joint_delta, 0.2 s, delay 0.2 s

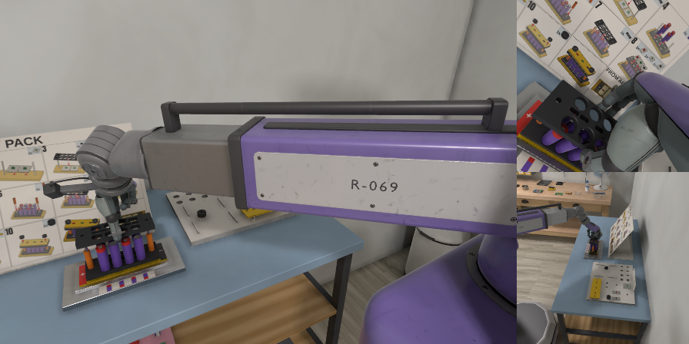R joints -41 85 112 -28 -60 52, 606 399 940, -1 -1 -100, 100 -3 -1, 51, tips 15 13 122, 23 79 123, 6 79 122, -8 28 65, -17 31 56. Torso joints 691. Base. Camera -9 408 1317, 79 -45 -42, -50 -87 0

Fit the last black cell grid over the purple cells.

R501497504502495500485t501514498i499492500m500494499r500500498l500500501 B500500500
